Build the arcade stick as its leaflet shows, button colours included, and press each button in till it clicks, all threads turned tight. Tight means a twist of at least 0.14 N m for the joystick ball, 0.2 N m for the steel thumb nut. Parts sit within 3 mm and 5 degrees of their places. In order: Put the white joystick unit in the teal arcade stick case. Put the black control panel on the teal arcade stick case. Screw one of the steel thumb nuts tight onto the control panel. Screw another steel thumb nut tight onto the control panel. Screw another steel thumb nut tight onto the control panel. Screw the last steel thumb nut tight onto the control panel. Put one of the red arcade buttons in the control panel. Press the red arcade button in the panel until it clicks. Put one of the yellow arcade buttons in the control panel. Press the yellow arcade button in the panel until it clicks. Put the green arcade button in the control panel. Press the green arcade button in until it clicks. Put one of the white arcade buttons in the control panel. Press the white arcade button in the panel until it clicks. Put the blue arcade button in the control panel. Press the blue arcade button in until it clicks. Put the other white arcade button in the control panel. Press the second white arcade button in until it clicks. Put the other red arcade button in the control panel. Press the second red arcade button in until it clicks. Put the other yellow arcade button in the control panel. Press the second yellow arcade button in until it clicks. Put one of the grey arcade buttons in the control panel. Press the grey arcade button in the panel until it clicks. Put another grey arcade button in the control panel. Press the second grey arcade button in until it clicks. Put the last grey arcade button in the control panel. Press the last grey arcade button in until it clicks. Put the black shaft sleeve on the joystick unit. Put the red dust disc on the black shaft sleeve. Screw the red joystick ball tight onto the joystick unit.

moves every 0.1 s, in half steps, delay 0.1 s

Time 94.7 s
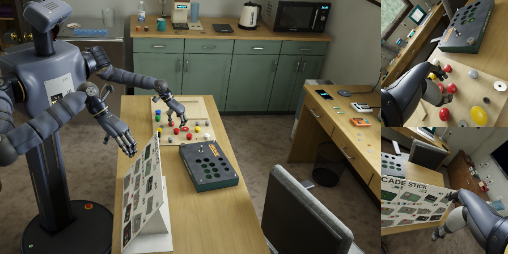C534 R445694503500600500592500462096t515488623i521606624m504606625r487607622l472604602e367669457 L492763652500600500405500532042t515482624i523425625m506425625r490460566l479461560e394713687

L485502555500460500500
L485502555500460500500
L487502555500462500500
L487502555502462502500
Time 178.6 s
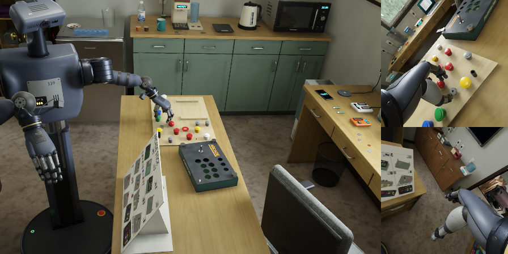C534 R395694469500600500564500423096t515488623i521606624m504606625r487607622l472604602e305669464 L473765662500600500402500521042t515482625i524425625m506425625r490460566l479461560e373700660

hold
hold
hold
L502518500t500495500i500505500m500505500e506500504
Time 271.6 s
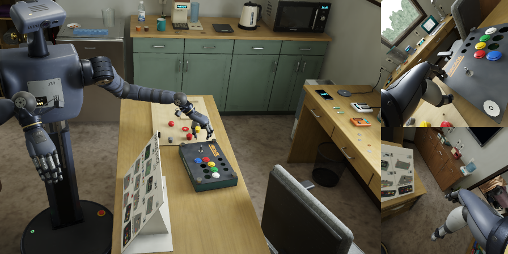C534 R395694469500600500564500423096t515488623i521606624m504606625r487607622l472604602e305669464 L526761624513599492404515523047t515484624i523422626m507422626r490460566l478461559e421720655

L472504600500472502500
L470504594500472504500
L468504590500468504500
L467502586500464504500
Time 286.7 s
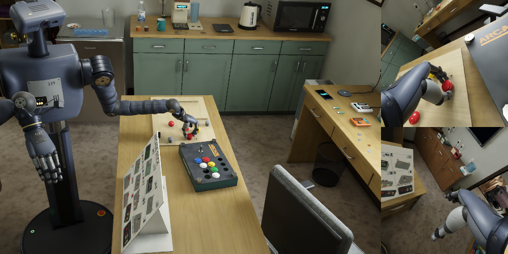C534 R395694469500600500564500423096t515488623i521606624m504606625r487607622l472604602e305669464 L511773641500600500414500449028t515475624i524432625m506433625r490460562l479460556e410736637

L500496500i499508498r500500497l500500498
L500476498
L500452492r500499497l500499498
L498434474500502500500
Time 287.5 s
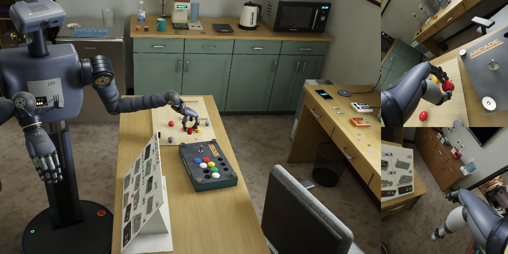C534 R395694469500600500564500423096t515488623i521606624m504606625r487607622l472604602e305669464 L511757631500600500409500458028t515475624i524432625m507433625r490459557l479459552e413734639

L498488428500536500500r500498499l500499499
L499494420500538500500
L501498414500536500500
L505500412498536500500
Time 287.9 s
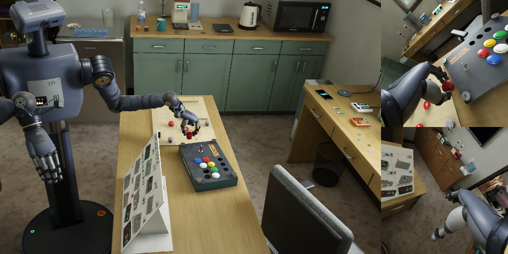C534 R395694469500600500564500423096t515488623i521606624m504606625r487607622l472604602e305669464 L510755615500600501401500483028t515475624i524432625m507433625r490457556l478458551e415732641

L511500415498536500500
L517500419498536500500
L523500421500536500500
L529500422500536500500
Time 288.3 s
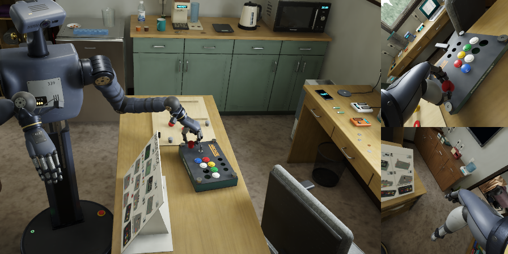C534 R395694469500600500564500423096t515488623i521606624m504606625r487607622l472604602e305669464 L513755597500600500400500510028t515475624i524432625m507433625r490457556l478458551e422732640

L535500422498536500500
L539500424498536500500
L542500428500536500500
L540500434500536500500
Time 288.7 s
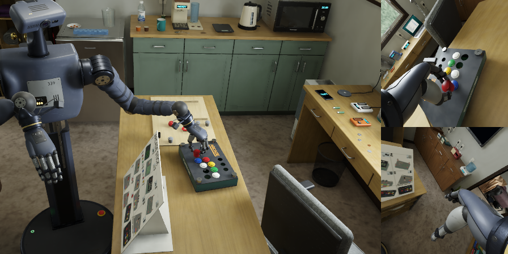C534 R395694469500600500564500423096t515488623i521606624m504606625r487607622l472604602e305669464 L520755581500600500407500536028t515475624i524432625m507433625r490457556l478458551e435730637

L538502440498536500500
L533504446498532498500
L529508454498526498500
L522516463498516500500
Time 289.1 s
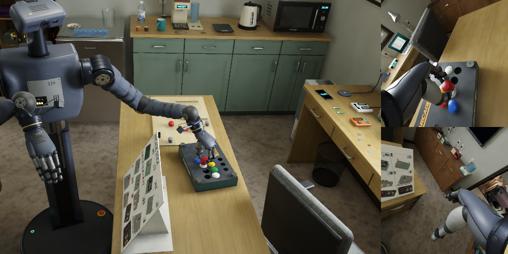C534 R395694469500600500564500423096t515488623i521606624m504606625r487607622l472604602e305669464 L528756568500600500418500558028t515475624i524432625m507433625r490457556l478458551e448726633

L518520471
L511514485
hold
hold
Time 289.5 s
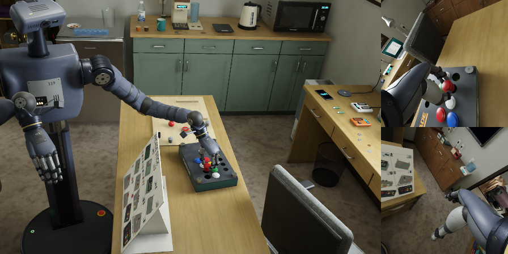C534 R395694469500600500564500423096t515488623i521606624m504606625r487607622l472604602e305669464 L532759563500600500421500562028t515475624i524432625m507433625r490457556l478458551e453726629

hold
hold
L498506500
L496514500
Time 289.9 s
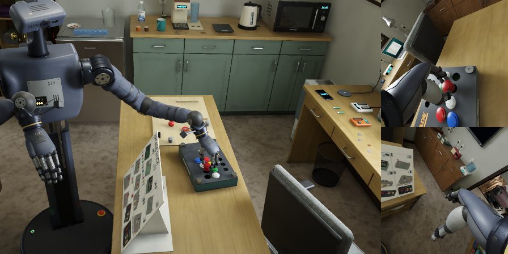C534 R395694469500600500564500423096t515488623i521606624m504606625r487607622l472604602e305669464 L531759563500600500421500561028t515475624i524432625m507433625r490457556l478458551e453726629

L496516500
L498516500
L500520500
L500522500
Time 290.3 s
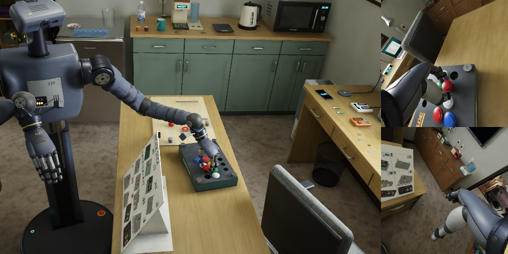C534 R395694469500600500564500423096t515488623i521606624m504606625r487607622l472604602e305669464 L531763563500600500421500561028t515475624i524432625m507433625r490457556l478458551e452727629

L500514500
hold
L500500500
hold
Lt500489498i499506499m499506498
Lt500496499i500502499m500502499
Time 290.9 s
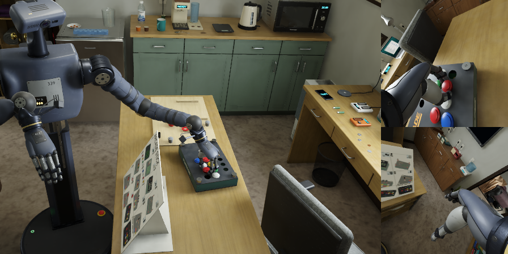C534 R395694469500600500564500423096t515488623i521606624m504606625r487607622l472604602e305669464 L531765563500600500421500561028t515475624i524433625m507433625r490457556l478458551e451727628

L500498500t500501500i500499500m500499500
Lt500502500i500498500m501498500
L500494500t500502500i500497500m500497500
L500484502498500496500
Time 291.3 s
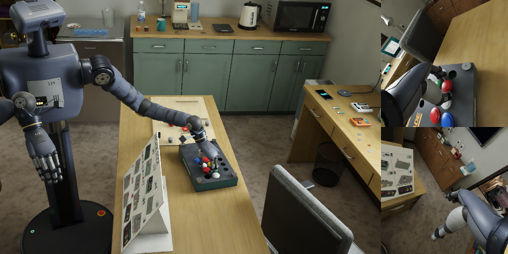C534 R395694469500600500564500423096t515488623i521606624m504606625r487607622l472604602e305669464 L531765563500600500421500561031t516477624i524431625m507431625r490457556l478458551e451727628

L500474500495500490500t500501500
L506476494491500487500t499500500i500498500m500498500r500501502l500501501
L517484487489500485500m500498500r500502506l501502505
L521496481489500485500r500501505l500502504
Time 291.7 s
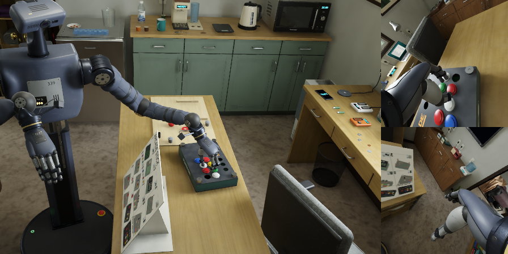C534 R395694469500600500564500423096t515488623i521606624m504606625r487607622l472604602e305669464 L532760562507600495421509561035t515478624i524428625m506429625r490458557l478458551e450728629

L521506481489500485500r500501503l501502504
L515514489r500500502l500501504
L504518496r500500502l501501504
L500518500r500500502l500500503
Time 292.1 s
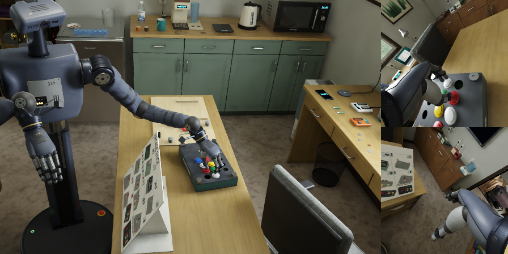C534 R395694469500600500564500423096t515488623i521606624m504606625r487607622l472604602e305669464 L537762559515598489422519560036t515478624i524427625m506428625r490459562l479461557e448730627

L498520502500500500500t501501501r500500502
L500520502r500500502
hold
Lr500500502
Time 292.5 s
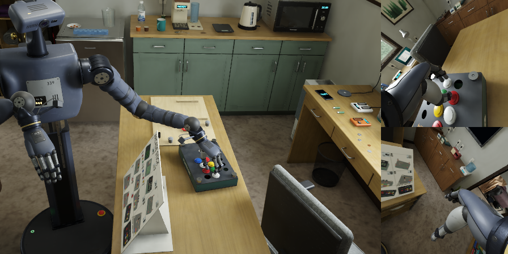C534 R394694469501600500564499423096t515488623i521606624m504606625r487607622l472604602e305669464 L536762559516598488423519560035t514477624i524427625m506428625r490459564l478461559e448730627

Lt501503501r500501501
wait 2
L505512520t501510501i500495500m500494500
L509504543500498500500t501511501
L514498561500486502500t499514501
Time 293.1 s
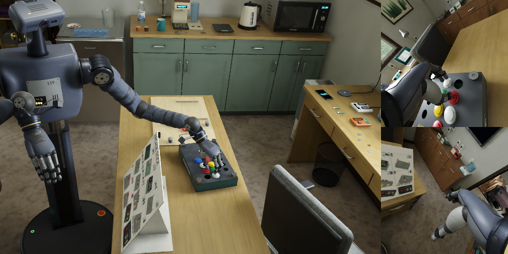C534 R394694469500600500564500423096t515488623i521606624m504606625r487607622l472604602e305669464 L536762560515598489423519560035t517476624i524427625m506427625r490460566l478461559e448730627

L514498569500472504500t497513501
L515494577500464504500t498502500
L517496587500464506500t498500500
L520496595500464506500t499495499
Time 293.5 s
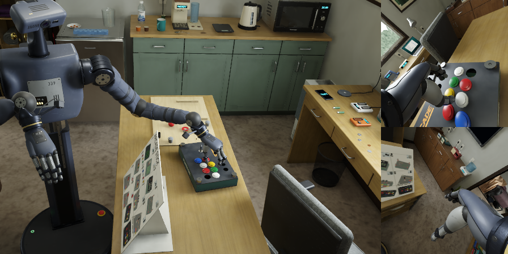C534 R395694469500600500564500423096t515488623i521606624m504606625r487607622l472604602e305669464 L540762574514599491413517546052t516489625i524422625m506422625r490460566l478461559e444730631

L522498602502462506500
L518498603502462506500
L510496601502464506500
L500496600502464506500
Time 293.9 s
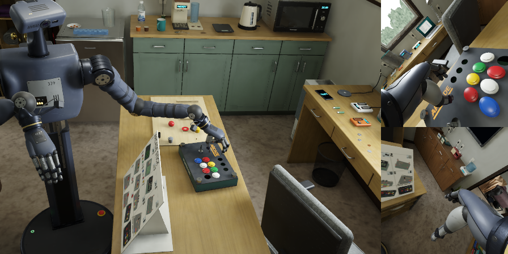C534 R395694469500600500564500423096t515488623i521606624m504606625r487607622l472604602e305669464 L544761595512599494403513521048t515485624i524422625m506422625r490460566l478461559e442730633

L494498598502464506500
L486498597502462504500
L478498599502462504500
L468498598500464506500
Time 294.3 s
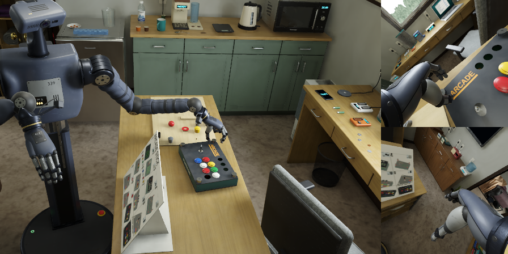C534 R395694469500600500564500423096t515488623i521606624m504606625r487607622l472604602e305669464 L543760616509600497401508494047t515484624i524422625m506422625r490460566l478461559e438730635

L462496596500464506500e471500520
L454498591502464506500
L450498589502464506500
L453504581502464506500
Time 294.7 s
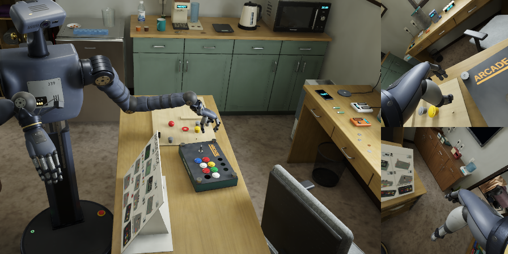C534 R395694469500600500564500423096t515488623i521606624m504606625r487607622l472604602e305669464 L535760637505600499405504468047t515484624i524422625m506422625r490460566l478461559e431731639

L457508574502464506500
L462516566502470506500
L466524558500478504500
L477532541
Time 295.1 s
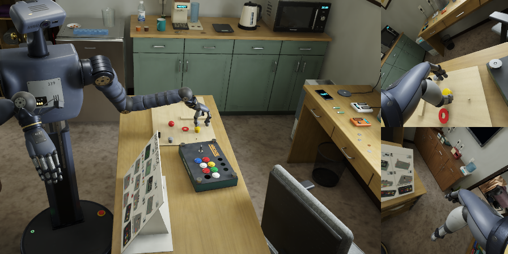C534 R395694469500600500564500423096t515488623i521606624m504606625r487607622l472604602e305669464 L526761653501600500416501445047t515484624i524422625m506422625r490460566l478461559e426732640

L487534523502496502500
L494524508
L498508500500500500500
hold
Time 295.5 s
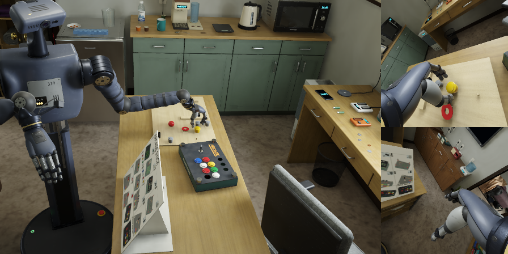C534 R395694469500600500564500423096t515488623i521606624m504606625r487607622l472604602e305669464 L522768659500600500419500441047t515484624i524422625m506422625r490460566l478461559e423733639

hold
L500512500t500496500i500504500m500504500
L502522500i500505500m500505500
L500524498t500496500i500505500m500505500
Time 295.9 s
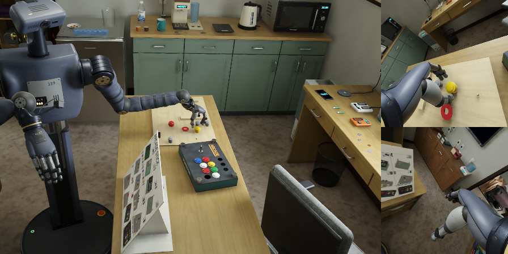C534 R395694469500600500564500423096t515488623i521606624m504606625r487607622l472604602e305669464 L522769659500600500419500441046t515484624i524423625m506422625r490460566l478461559e423733639

L500516500t500496500i500505500m500505500
L500510500t500496500i500505500m500505500
L500506500t500496500i500505500m500505500
Lt500496500i500505500m500505500
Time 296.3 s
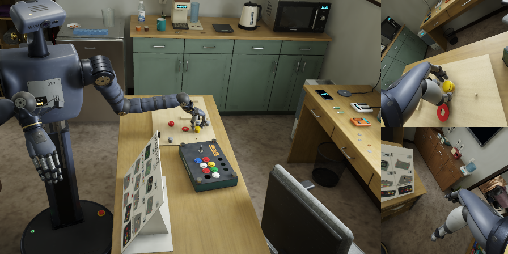C534 R395694469500600500564500423096t515488623i521606624m504606625r487607622l472604602e305669464 L522772659500600500419500441035t515479624i524430625m506429625r490460566l478461559e422734638

Lt500501500i500503500m500505500
Li499500500m500505500
Lt500494499i499503499m500502499
L498496500t501485497i499505498m500503498r500500497l501499498
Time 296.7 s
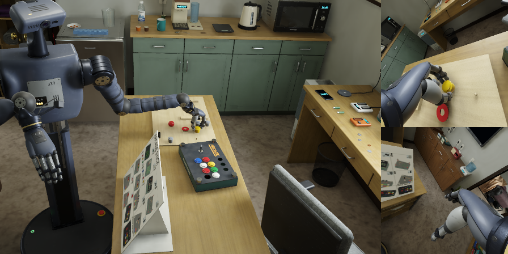C534 R395694469500600500564500423096t515488623i521606624m504606625r487607622l472604602e305669464 L522773659500600500419500441031t515479624i524433626m506434626r490460566l478461559e422734638

L500476498t501487498i500505499m500501499
L502452492t501488498i499506499m500504499r500500497l501499497
L508434472500504500500m500505498r500500497
L513430455500508500500i499507498r500500497l500500498
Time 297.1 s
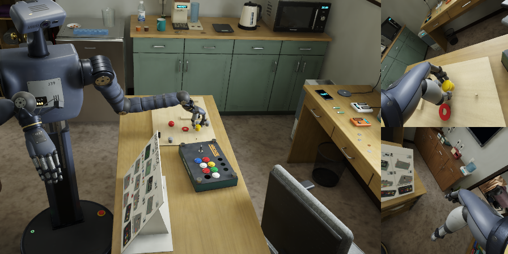C534 R395694469500600500564500423096t515488623i521606624m504606625r487607622l472604602e305669464 L522768658500600500419500441029t515476624i524432626m507433626r490460563l479460557e423733639

L518444441500520500500t501488497i499508498m499506497r500500497l500500498e519486511
L520466433500532500500t501487497r500500497l500500498
L523480425500536500500t501486497l500499498
L525490415500538500500r500499498l500499498
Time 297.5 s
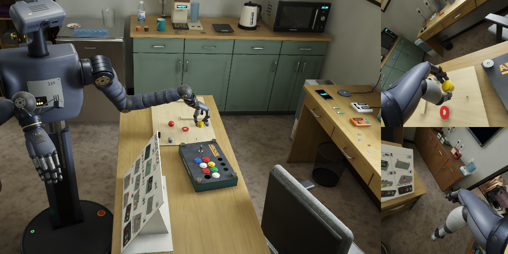C534 R395694469500600500564500423096t515488623i521606624m504606625r487607622l472604602e305669464 L526756647500600500412500453028t515476624i524433625m506434625r490460560l479460554e427731641

L528494408500538500500m500505499r500499498l500499498
L528498404500538500500l500499498
L524500401498536500500
L520500401498536500500t501485497i499508498m500506498r499499499
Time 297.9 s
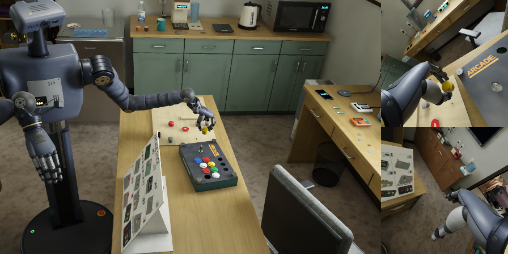C534 R395694469500600500564500423096t515488623i521606624m504606625r487607622l472604602e305669464 L531755628500600501402500479028t515476624i524433625m506433625r491459557l478459552e432730639

L516500403498538500500t501484496i499509498m500507498
L514500403500538500500r499498499
L510498400500536500500
L506500398498536500500m500507497e535492488
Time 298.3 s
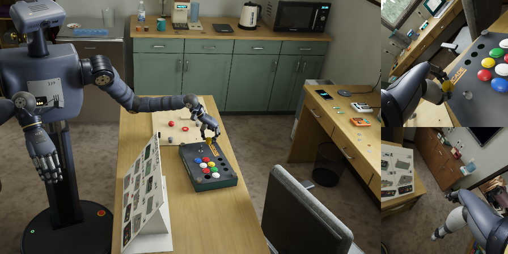C534 R395694469500600500564500423096t515488623i521606624m504606625r487607622l472604602e305669464 L535755607500600501400500506028t515476624i524433626m506433625r490458556l478458551e439729636

L502500398498538500500
L498500400498538500500
L494498399498536500500
L492500401500536500500
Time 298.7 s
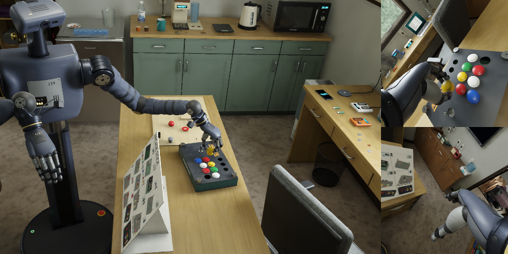C534 R395694469500600500564500423096t515488623i521606624m504606625r487607622l472604602e305669464 L536755585500600500406500533028t515476624i524433626m506434625r490457556l478458551e447728633

L494500407500536500500
L493502417498536500500
L492506427498532500500
L494510438498528500500
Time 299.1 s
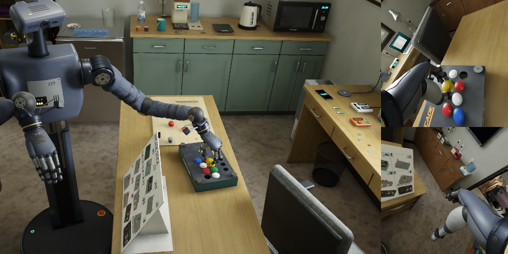C534 R395694469500600500564500423096t515488623i521606624m504606625r487607622l472604602e305669464 L534755565500600501418500557028t515476624i524433626m506434625r490457556l478458551e454726628

L495516450498516500500
L498518464
L497514480500500500500
hold
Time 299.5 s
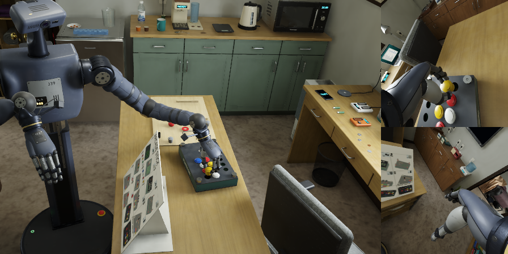C534 R395694469500600500564500423096t515488623i521606624m504606625r487607622l472604602e305669464 L533758554500600500426500567028t515476624i524433626m506434625r490457556l478458551e458725623

hold
hold
hold
L498506500
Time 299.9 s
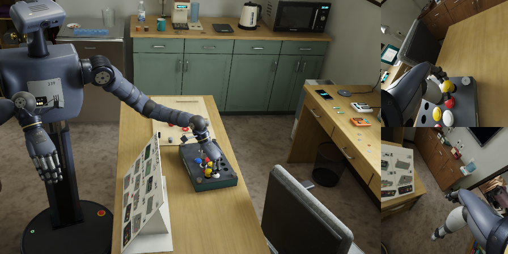C534 R395694469500600500564500423096t515488623i521606624m504606625r487607622l472604602e305669464 L533759553500600500426500567028t515476624i524433626m506434625r490457556l478458551e458726623

L498512500
L498516500i498510497
L500516500
L498520500
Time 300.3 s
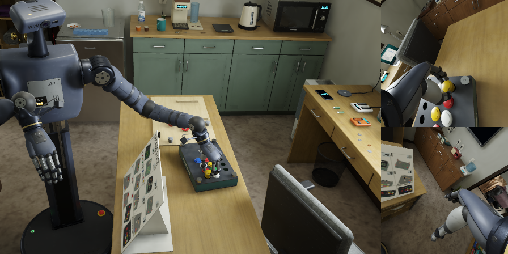C534 R395694469500600500564500423096t515488623i521606624m504606625r487607622l472604602e305669464 L533761553500600500426500567028t515476624i524433626m506434625r490457556l478458551e457726622

L498524500
L500520500t501483496m500505499
hold
hold
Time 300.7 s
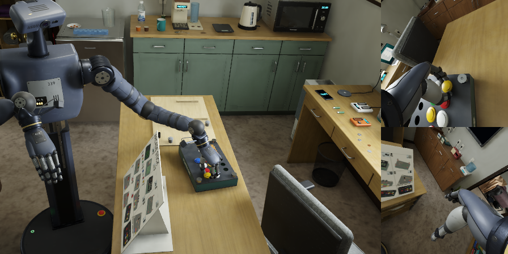C534 R395694469500600500564500423096t515488623i521606624m504606625r487607622l472604602e305669464 L532765553500600500426500567028t515476624i523434625m506434625r490457556l478458551e456727622

hold
hold
Lt500491498i499505499m500503499
L500498502t501500500i500501500m500501500
Lt500502500i500498500m500498500
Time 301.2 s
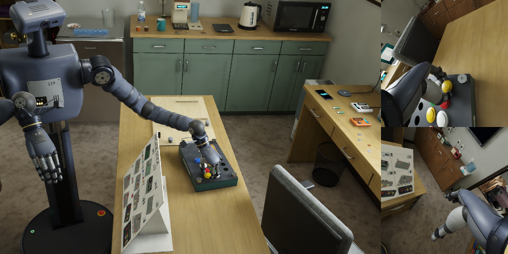C534 R395694469500600500564500423096t515488623i521606624m504606625r487607622l472604602e305669464 L532765553500600500426500567028t515476624i523433625m506434625r490457556l478458551e456727622

L500494500t500503500i500497500m500497500
L500482500496500496500t500503500i500497500m500496500
L500472500491500491500t500502500
L506476494489500489500t500499500i500498500m500497500r500501504l501502502
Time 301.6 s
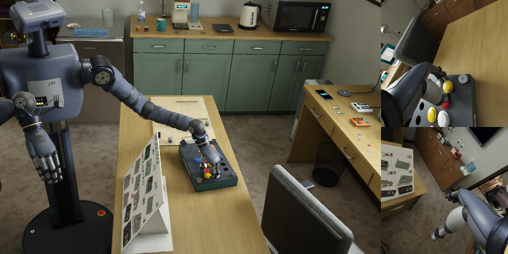C534 R395694469500600500564500423096t515488623i521606624m504606625r487607622l472604602e305669464 L533764553501600499426502567034t515480624i523430625m506431625r490457556l478458551e456727622

L517484485487500487500t500499500l500501503
L521496479487500485500r500502507l501502506
L519506481489500487500i500499500l500501504
L513514489493500492500r500499503
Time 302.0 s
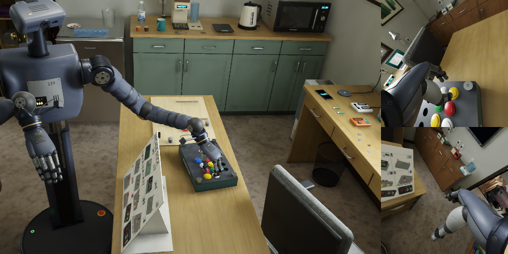C534 R395694469500600500564500423096t515488623i521606624m504606625r487607622l472604602e305669464 L536760550511599490426514566036t515479624i523428626m506428625r490459560l478460554e454729622

L504518496t500499500r500500502l500500502
L500518500r500500502
L498522502r500501503
L500522500r500501501l501500501
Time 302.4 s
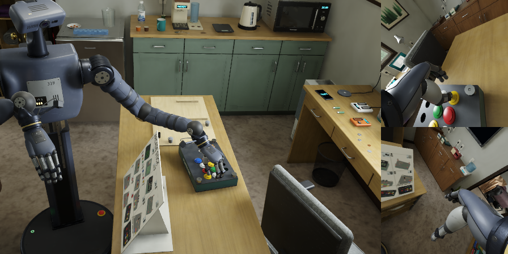C534 R394694469500600500564499423096t515488623i521606624m504606625r487607622l472604602e305669464 L537762549515598487427520566036t515478624i523428626m506428625r490459564l478460558e453730621

Lr500501501
hold
Lt500501501
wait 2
L505508520t501504501i500498500m500497500
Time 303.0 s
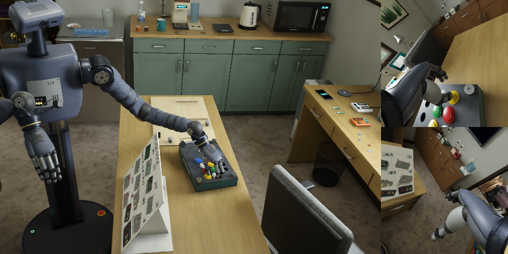C534 R394694469501600500564499423096t515488623i521606624m504606625r487607622l472604602e305669464 L537762549514598487427519566035t515478624i523428626m506428625r490460566l479460559e453730621

L510494541500498500500t501505501l500501501
L516488561500486502500t499507501i500498500
L515486575500472504500t499504500
L514488591500464504500t499500499
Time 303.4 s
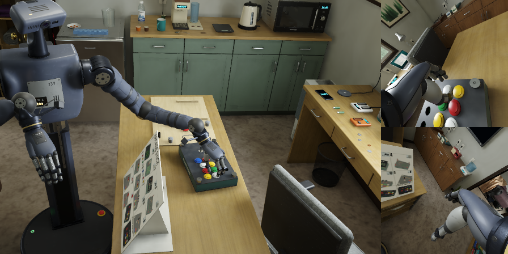C534 R395694469500600500564500423096t515488623i521606624m504606625r487607622l472604602e305669464 L539761556514598488424518563041t516482625i523426626m506425625r490460566l479461560e452729625

L518492601502462504500
L519498607502464504500
L517502609500466506500t500499500
L511502613500470506500
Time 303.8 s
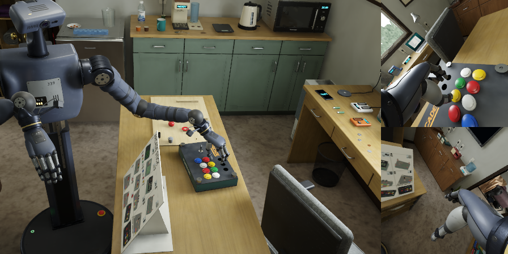C534 R395694469500600500564500423096t515488623i521606624m504606625r487607622l472604602e305669464 L543759577513599491410516541042t515482624i523425626m506425626r490460566l479461560e447730629

L505500613502470504500
L499500608502468504500
L498498602502466504500
L496500602502464506500
